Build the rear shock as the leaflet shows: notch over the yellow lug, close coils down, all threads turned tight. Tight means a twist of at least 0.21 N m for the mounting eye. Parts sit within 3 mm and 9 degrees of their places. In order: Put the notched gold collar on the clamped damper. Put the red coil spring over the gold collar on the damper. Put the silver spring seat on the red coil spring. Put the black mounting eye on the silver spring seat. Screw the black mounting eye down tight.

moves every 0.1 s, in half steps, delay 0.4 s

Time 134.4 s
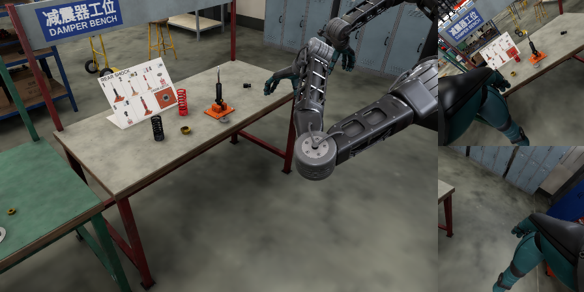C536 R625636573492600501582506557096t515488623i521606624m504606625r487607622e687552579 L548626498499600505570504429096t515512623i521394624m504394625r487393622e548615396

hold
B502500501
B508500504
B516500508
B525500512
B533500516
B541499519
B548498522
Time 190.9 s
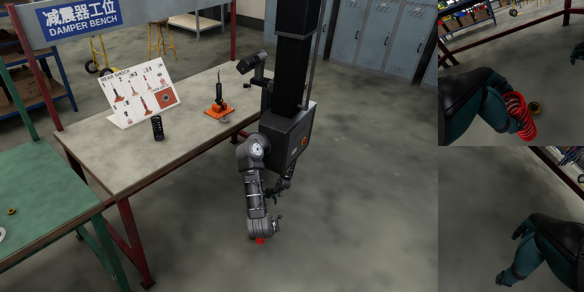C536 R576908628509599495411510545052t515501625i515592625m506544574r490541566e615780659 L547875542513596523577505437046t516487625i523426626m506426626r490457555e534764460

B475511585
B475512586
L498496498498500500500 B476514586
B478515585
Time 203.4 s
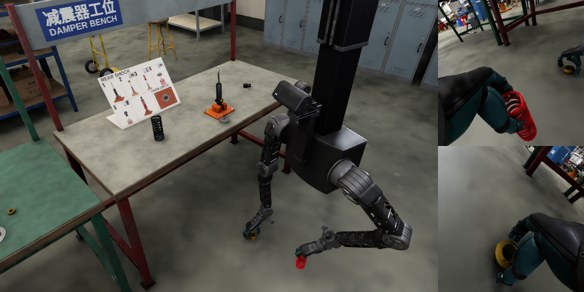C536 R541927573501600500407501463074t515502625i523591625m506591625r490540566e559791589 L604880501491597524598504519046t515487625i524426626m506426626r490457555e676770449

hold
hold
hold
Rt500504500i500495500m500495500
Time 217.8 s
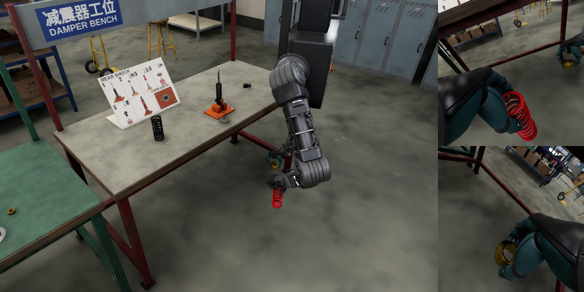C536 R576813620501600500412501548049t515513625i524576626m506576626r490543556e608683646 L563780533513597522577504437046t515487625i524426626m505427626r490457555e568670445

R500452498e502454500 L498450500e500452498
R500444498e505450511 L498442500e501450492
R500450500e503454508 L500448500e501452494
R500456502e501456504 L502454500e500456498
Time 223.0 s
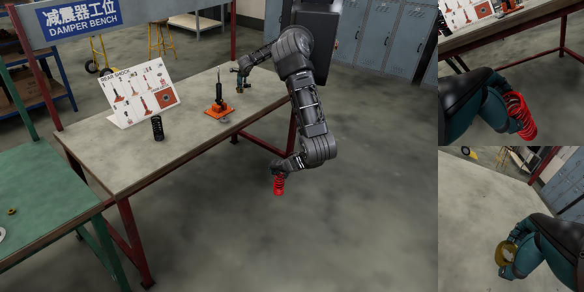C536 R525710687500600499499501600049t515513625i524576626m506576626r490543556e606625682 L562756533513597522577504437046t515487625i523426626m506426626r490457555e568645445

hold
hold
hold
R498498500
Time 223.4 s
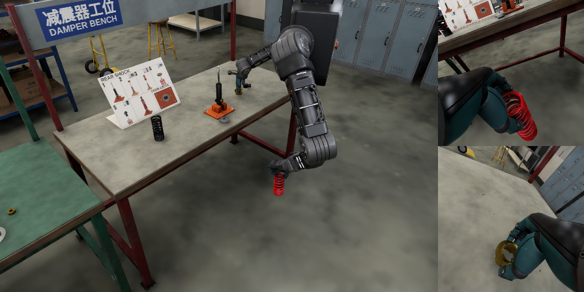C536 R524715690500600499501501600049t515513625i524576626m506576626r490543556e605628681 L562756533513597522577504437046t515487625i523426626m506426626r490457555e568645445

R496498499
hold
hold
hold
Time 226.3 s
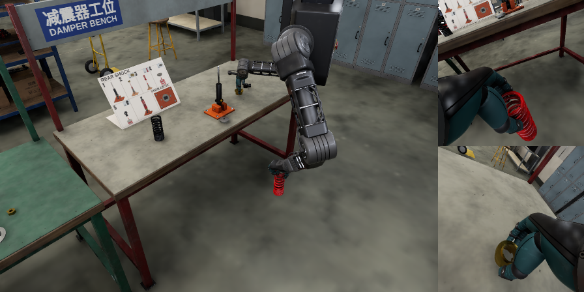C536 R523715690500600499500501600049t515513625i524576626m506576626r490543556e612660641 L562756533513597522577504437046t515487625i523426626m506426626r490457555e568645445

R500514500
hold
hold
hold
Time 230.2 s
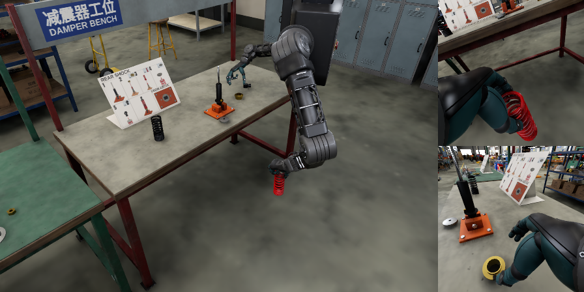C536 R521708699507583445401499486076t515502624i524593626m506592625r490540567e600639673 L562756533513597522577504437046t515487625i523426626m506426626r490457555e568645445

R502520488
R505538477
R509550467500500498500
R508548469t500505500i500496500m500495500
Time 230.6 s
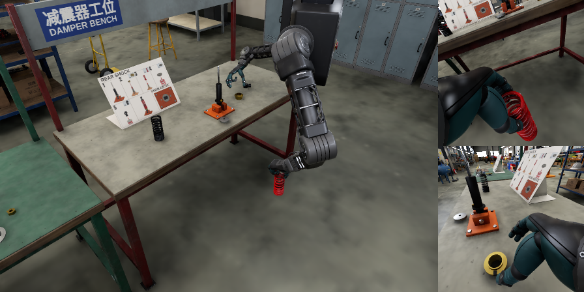C536 R521710699513582444403500477076t515502624i524593626m506592625r490540567e593639673 L563756533513597522577504437046t515487625i523426626m506426626r490457555e568645445

R506538475
R505528480i500496500m500495500
R503516490t500504500i500496500m500495500
Rt500504500i500496500m500495500
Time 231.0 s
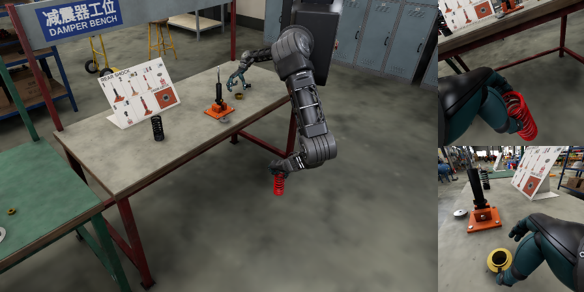C536 R522717694513582444403500477076t515502624i524593626m506592625r490540567e593641671 L563756533513597522577504437046t515487625i523426626m506426626r490457555e568645445

Rt500504500i500496500m500495500
Rt500504500i500496500m500495500
Rt500504500i500496500m500495500
Rt500504500i500496500m500495500
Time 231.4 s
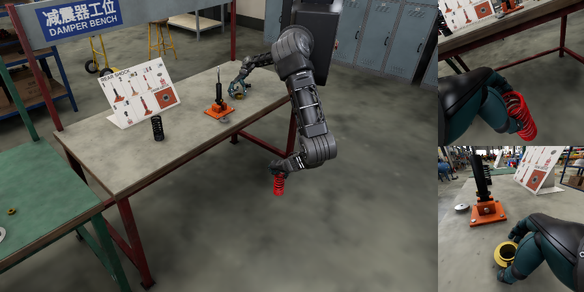C536 R523723690513582444403500477065t515507624i524588626m506586625r490540567e593644669 L563756533513597522577504437046t515487625i523426626m506426626r490457555e568645445

R500500500t500504500i500495500m500495500
Rt500499500i500495500m500495500
Ri500495500m500495500
Ri500501500m500494500 Lt504465491
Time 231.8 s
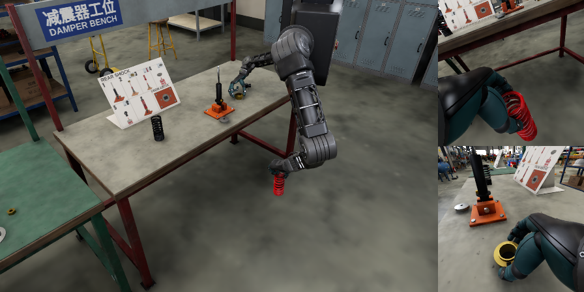C536 R523723690513582444403500477055t515511624i524582626m506580625r490540567e593644669 L562756533513597522577504437046t515487625i523426626m506426626r490457555e568645445

Ri500502500m500494500
Rm500494500
Rm500494499
Ri500499500m500498499
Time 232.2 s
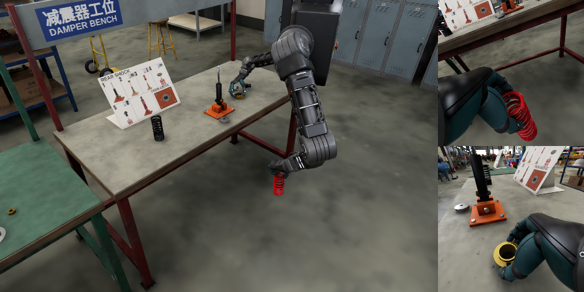C536 R523723690513582444403500477050t515511624i524577626m506574626r490540567e593644669 L562756533513597522577504437046t515487625i523426626m506426626r490457555e568645445

Rt500508499i500497499m500497498r500500499
Rt501514499i500494499m500495498r500500497
Rt501517498i499493499m500492497
Rr500500497
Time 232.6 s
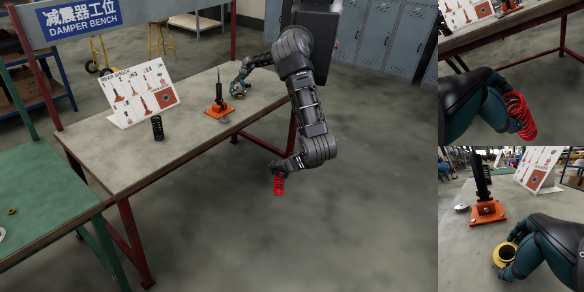C536 R523723690513582444403500477050t515509624i524580626m506569626r490540567e593644669 L562756533513597522577504437046t515487625i523426626m506426626r490457555e568645445

R500498500t500516498i499493499m500490497r500500497
R500490500r500500497
R500480500r500500497
R500470502
R500466502r500501497
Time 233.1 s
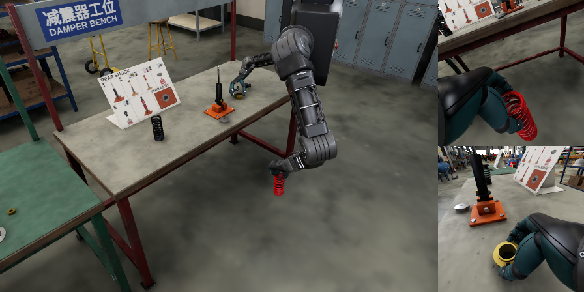C536 R523723690513582444403501477046t515513624i523577625m506570625r490540564e593644669 L562756533513597522577504437046t515487625i523426626m506426626r490457555e568645445

R498462500
R500464500
R500478500r500501498
R500492500
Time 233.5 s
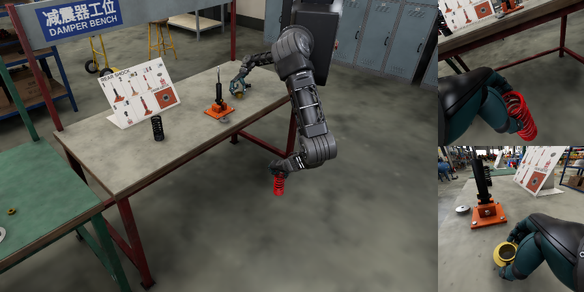C536 R523720690513582444403501477045t515512624i523576625m506570625r490540560e596643669 L562756533513597522577504437046t515487625i523426626m506426626r490457555e568645445

hold
Rt501516498r500501499
R500496502
R500474500500502500500
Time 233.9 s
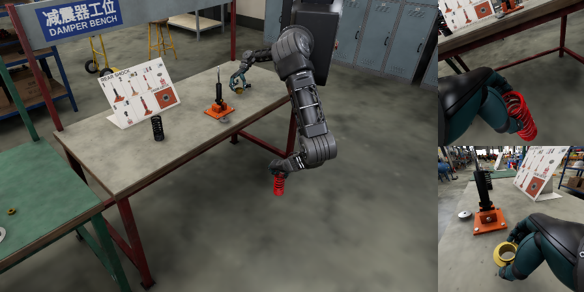C536 R523713690513582445403501477045t515512624i523576625m506570625r490541557e601642670 L563756533513597522577504437046t515487625i523426626m506426626r490457555e568645445

R498448498500506500500
R495420493500510500500e552474515
R490404486498512500500e558466518
R485396478498514500500
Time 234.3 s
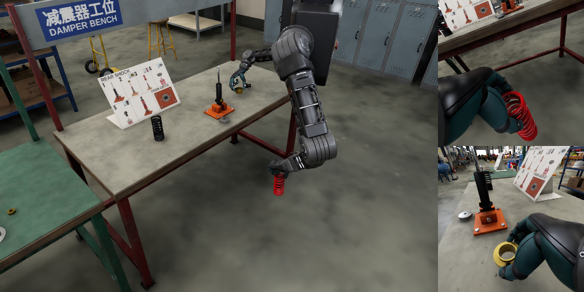C536 R523713690513582444403501477045t515512624i523576625m506570625r490543556e601642671 L562756533513597522577504437046t515487625i523426626m506426626r490457555e568645445

R480396471498516500500
R476398466498518500500
R473400464496518501500
R469404459496518501500
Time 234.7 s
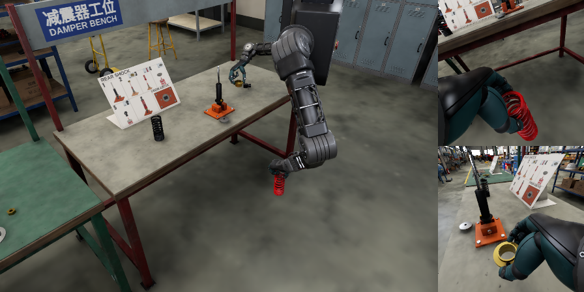C536 R522698689510582444401501484045t515513624i523576625m506570625r490543556e611637673 L563756533513597522577504437046t515487625i523426626m506426626r490457555e568645445

R466406453498520500500
R463410448498522500500
R461416444496522499500e505466519
R456422439496522499500
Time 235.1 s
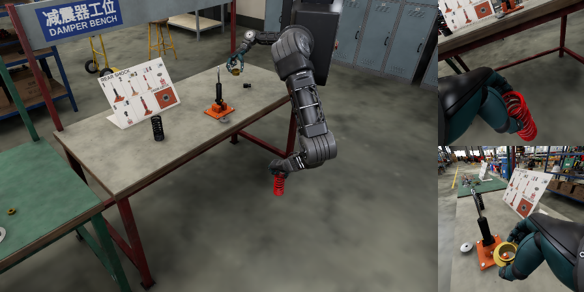C536 R516676681503582443400501496045t515512624i523576625m506570625r490543556e620630676 L563756533513597522577504437046t515487625i523426626m506426626r490457555e568645445

R451430433498522500500
R448444426498520502500
R446462426498518502500
R452482437498514500500
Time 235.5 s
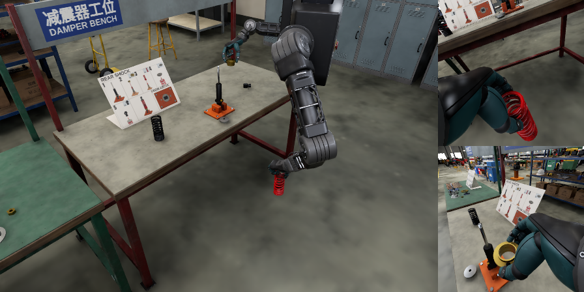C536 R508658671494581442401502512045t515512624i523576625m506570625r490543556e623623679 L563756533513597522577504437046t515487625i523426626m506426626r490457555e568645445

R464496453498510500500
R481502475498506500500
R495502491
hold
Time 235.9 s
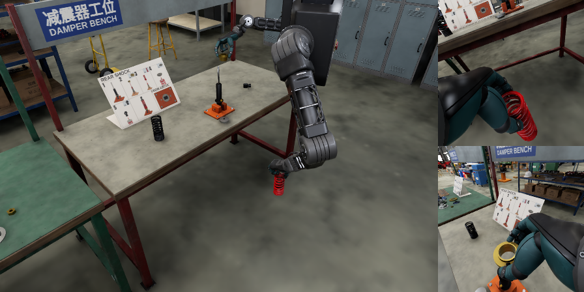C536 R497646656486581443404502527045t515512624i523576625m506570625r490543556e617620683 L563756533513597522577504437046t515487625i523426626m506426626r490457555e568645445

hold
R496520499502508500500 Lt502465491i499518496m499516495
R494542499502516498500
R498562498500524498500
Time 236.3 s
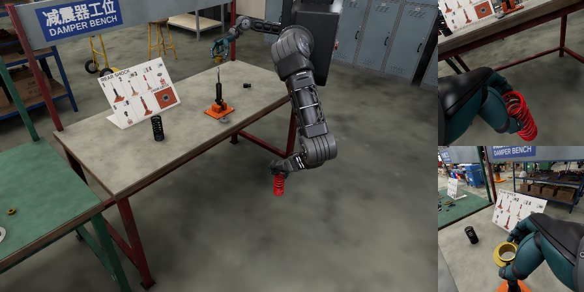C536 R492646649483581443405502532045t515512624i523576625m506570625r490543556e612624682 L563756533513597522577504437046t515487625i523426626m506426626r490457555e568645445

R502572498500532500500
R504584499500536500500t502516499
R505586497500538500500
R505576497500534500500
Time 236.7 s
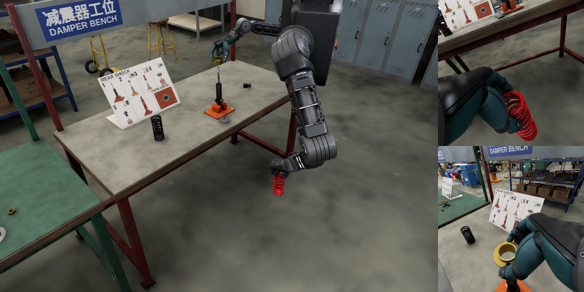C536 R491650649480581445407502537045t515512624i523576625m506570625r490543556e612626681 L562756533513597522577504437046t514487625i524426626m506426626r490457555e568645445

R502558498502526500500
R502532500502514498500
hold
R500500502500502500500
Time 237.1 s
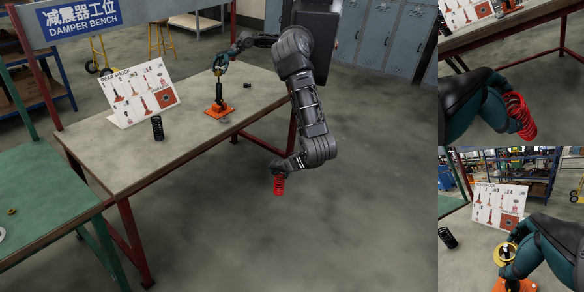C536 R491667649467581452419502559045t515512625i523576625m506569625r490543556e617636673 L563756533513597522577504437046t514487625i524426626m505426626r490457555e568645445

hold
R500500500500500500500 Lt505465491i497518495
R500500500
R500508500
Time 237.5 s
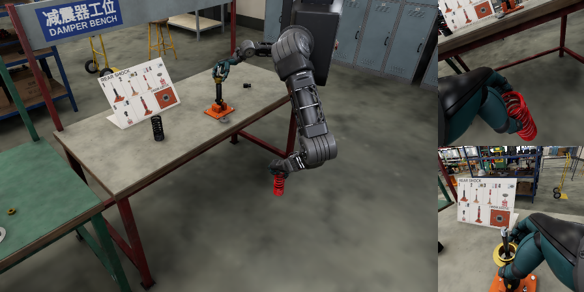C536 R492675649462582457427502568045t516512625i523576625m506569625r490543556e618642667 L563756533513597522577504437046t514487625i524426626m505426626r490457555e568645445

R500516500498500500500
R500522500
R500526500500506500500
R502542498500520500500
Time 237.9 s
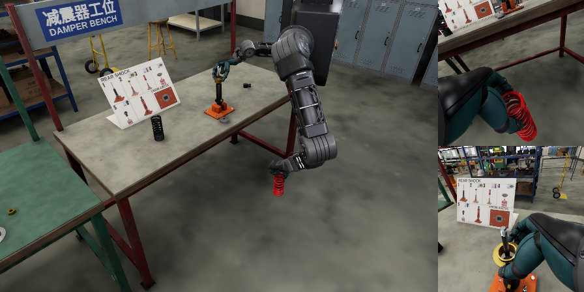C536 R492675649461582457427502569045t516512625i523576625m506569625r490543556e618643666 L563756533513597522577504437046t515487625i523426626m505426626r490457555e568645445

R505558497500532500500t500516497m500492498
R505574497500542500500
R505578497500546500500
R503566494500538500500 Lt502465491
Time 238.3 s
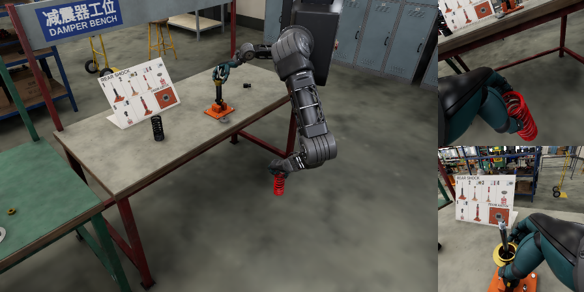C536 R492680649461581457428502570045t516512625i523576625m506569625r490543556e619644664 L562756533513597522577504437046t515487625i523426626m505427626r490457555e568645445

R503548496502528500500
R502534498
R500524500500506500500
R500520502
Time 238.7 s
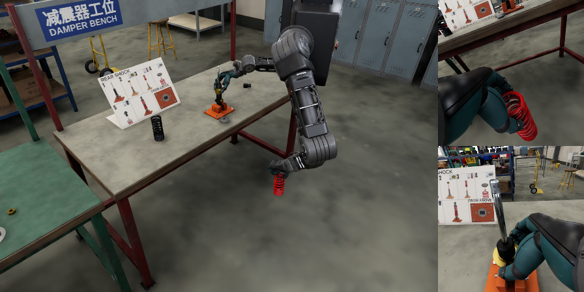C536 R492694649450581469451503587045t515512624i523576625m506569626r490543556e620657645 L563756533513597522577504437046t515487625i523426626m505427626r490457555e568645445

R500518500
R500510500
R500506500
hold
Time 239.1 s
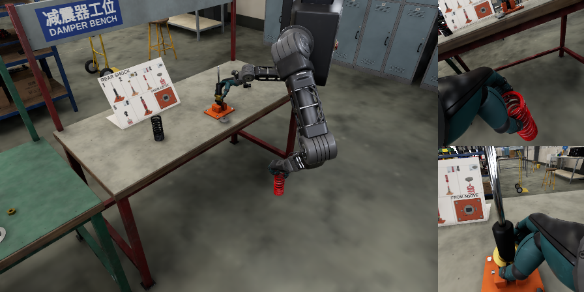C536 R492702649447581477462502593045t515512624i523576625m506570626r490543556e619661634 L563756533513597522577504437046t515487625i523426626m505426626r490457555e568645445

hold
Rt500508500i500497500m500496499
Rt500501500i500500501m500499500
R500502500t500498500i500502500m500502500
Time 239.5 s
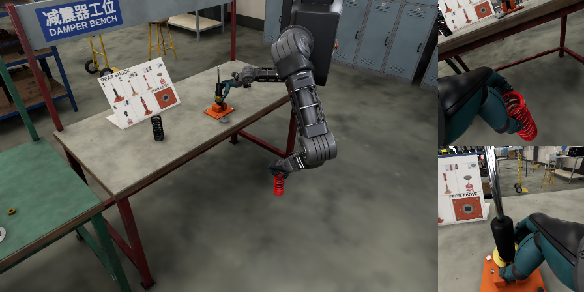C536 R492704649446581477462502593045t515512624i524576625m507569625r490543556e618662633 L562756533513597522577504437046t514487625i523426626m505426626r490457555e568645445

Rt500496500i500504500m500505500
Rt500491500i500511500m500517500r500499503
Rt500487500i500514500m500524499r500499505
Rt500494500m500517499r500499505
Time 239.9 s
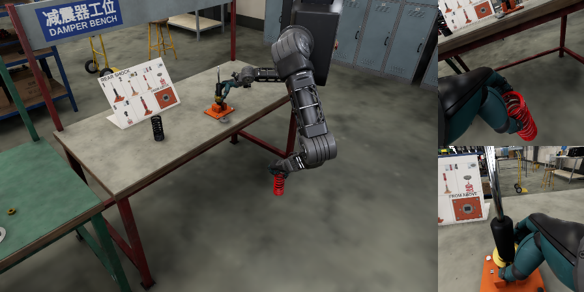C536 R492704649446581477463502593047t515511624i524577625m507569626r490543556e618662633 L562756533513597522577504437046t514487625i523426626m505426626r490457555e568645445

Rr500499506
R504498501m500501500r500499505 L498494502
R519490509r500499504e520488515 L486480516500508500500
R538482517 L469464532500516500500
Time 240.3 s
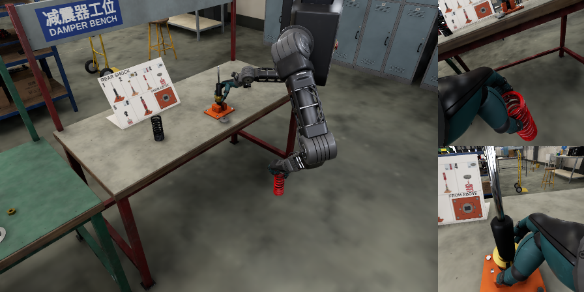C536 R492704649446581477462502593074t515500624i524589625m507589625r490542559e618662634 L562756533513597522577504437046t514487625i523426626m505426626r490457555e568645445

R551474525r500500501 L452448552500522500500
R552470530502500498500r500500501 L443434563500526498500e402510492
R543466540505504491500 L438428566500530498500e375510501
R529464553507506481500 L439426564498530498500e369506510
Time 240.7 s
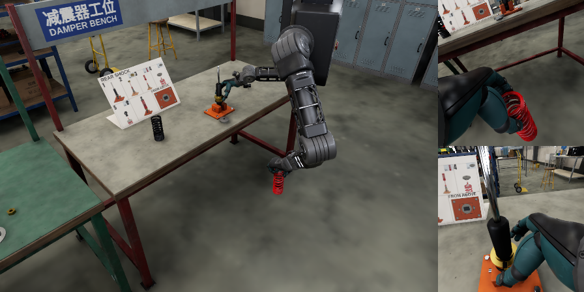C536 R495703650446581477463502593076t515501624i524592625m507593625r490540565e620661635 L561753535514597521575504434046t514487625i523426626m505426626r490457555e568645444

R518468557507508477500 L441424564498528498500e376502521
R514474557509510477500 L443424565499528496500
R513478566510512471500 L443422563499526496500
R513478581511514463500e451492550 L443420561497524495500
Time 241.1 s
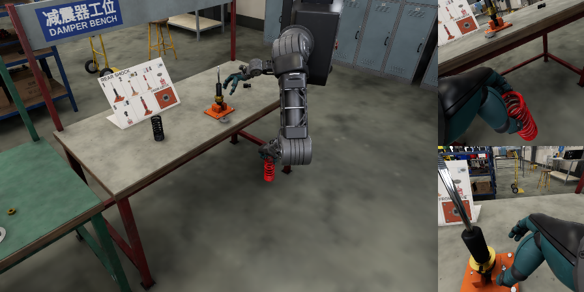C536 R505696658450584480464501593076t515501624i524592625m507593625r490540566e629655640 L549740548518597518561503421046t514487625i523426626m505426626r490457555e550647443

R515482595512516459500e442488554 L445418563497524495500
R517488597510516457500e437488550 L449414564498522498500
R515498595508516457500e436488541 L452412558498520498500
R514504589508516461500e436486536 L454410556496520497500
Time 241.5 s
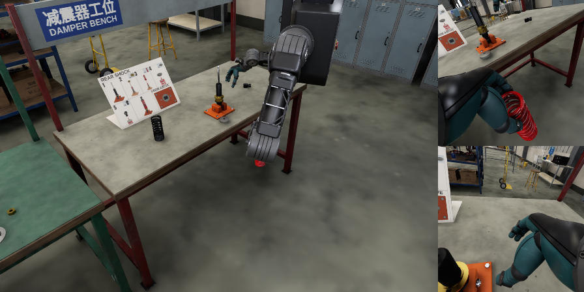C536 R509691671466594489472502596076t515501624i524592625m507593625r490540566e625653648 L537724562523597512545501411046t514487625i523426626m505426626r490457555e525646449

R512506572506514469500 L456406556496518497500
R511506554505510477500 L458404555498516498500
R506506527502504486500 L463404551498514498500
L463404551500514498500
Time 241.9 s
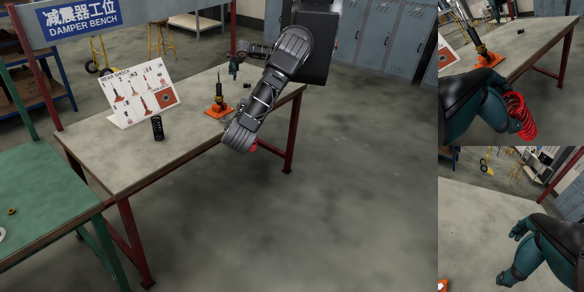C536 R514690692496600498484501599076t515501624i524592625m507593625r490540566e612651658 L527706574526596506530498405046t514487625i523426626m505426626r490457555e506643459

L464402554500512500500
R500500500 L467402552500510500500e452462558
L468402552500510502500
L467400552502510502500
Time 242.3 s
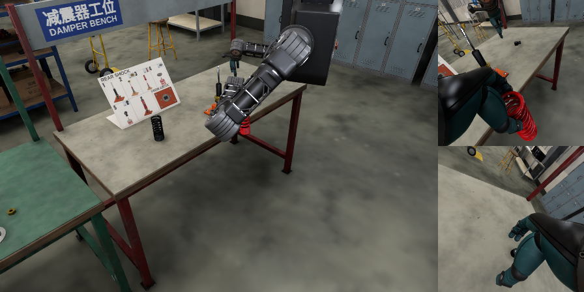C536 R516691702511599500491501600076t515501624i524592625m507593625r490540566e604649663 L518686586528596502519496402046t514487625i523426626m505426626r490457555e493637471

L468402554502508502500
L470402554504506503500
L472404557504504503500
L470404558504504503500m501517494
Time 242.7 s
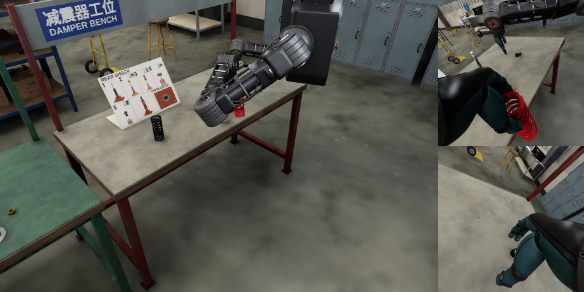C536 R516691702510599500491501600076t515501624i524592625m507593625r490540566e604649663 L511666597527596500510497401046t514487625i523426626m505426626r490457555e483630483

L469408562504502503500
L469410566504500503500
L468416570504498503500e490448569
L465422574505496505500
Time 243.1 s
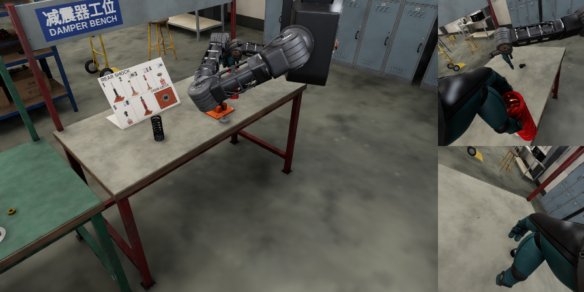C536 R516691702510599500490501600076t515501624i524592625m507593625r490540566e604649663 L505646609526597501506499400046t514487625i523426626m505426626r490457555e477622497

L463432578505492505500
L465446578504488503500
L470462573504486503500
L473476565504486503500
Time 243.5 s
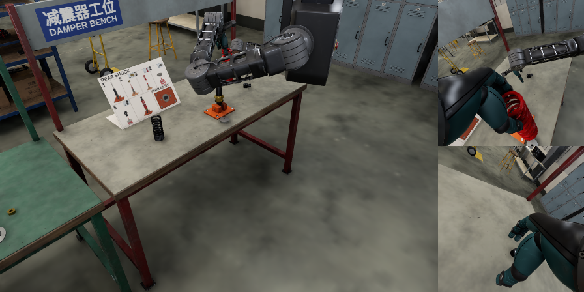C536 R516691702510599500490501600076t515501624i524592625m507593625r490540566e604649663 L499627623524597503506502400046t514487625i523426626m506426626r490457555e474612512

L474488557502486502500
L477494551502488502500
L486496530502492502500
hold
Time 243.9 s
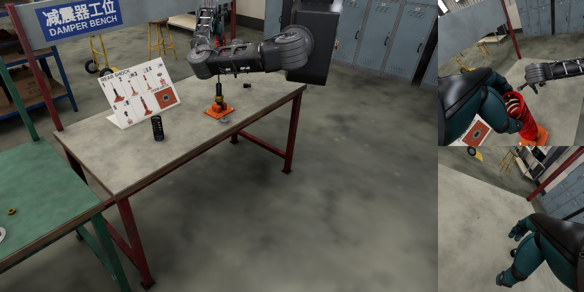C536 R516691702510599500491501600076t515501624i524592625m507593625r490540566e604649663 L492617639522597508514505401046t514487625i523426626m506426626r490457555e476603526

L498498500
hold
L500500502
L499518504
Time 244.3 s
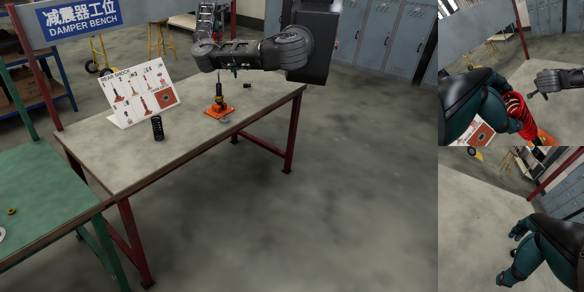C536 R516691702510599500490501600076t515501624i524592625m507593625r490540566e604649663 L488617648520597510521505402046t514487625i523426626m506426626r490457555e479600534

L501540506
L501566504t505465491
L500580502e506540489
L500590500e504538484
